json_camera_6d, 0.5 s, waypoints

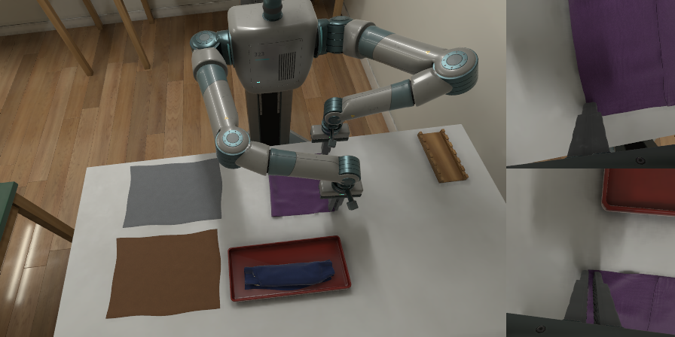R 287 136 1134, 6 51 86, -100 6 3, 9. L 281 -54 1248, 6 51 86, -100 6 4, 0. Base. Camera 1934, -6 -51 -86
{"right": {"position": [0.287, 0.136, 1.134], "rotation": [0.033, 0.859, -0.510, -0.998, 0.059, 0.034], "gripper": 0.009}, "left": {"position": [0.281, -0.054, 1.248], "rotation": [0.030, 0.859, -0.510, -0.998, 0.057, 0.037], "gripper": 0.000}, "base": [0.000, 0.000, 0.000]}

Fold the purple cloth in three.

{"right": {"position": [0.278, 0.128, 1.117], "rotation": [0.033, 0.860, -0.509, -0.998, 0.056, 0.031], "gripper": 0.000}, "left": {"position": [0.272, -0.064, 1.230], "rotation": [0.039, 0.860, -0.509, -0.998, 0.062, 0.030], "gripper": 0.000}, "base": [0.000, 0.000, -0.001]}
